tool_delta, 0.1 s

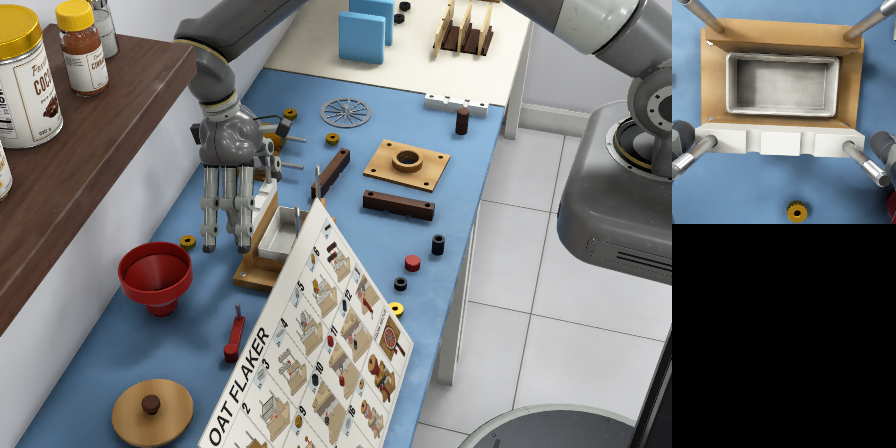R -136 987 1141, 24 97 -8, -29 -1 -96, 140, tips 0 -83 176, 30 124 157, 0 81 178, -30 124 157. Base. Camera 1098, 0 67 74, 100 1 0

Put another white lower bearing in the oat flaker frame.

R503500488500500500501t500499500i500500500m500500500r500499500
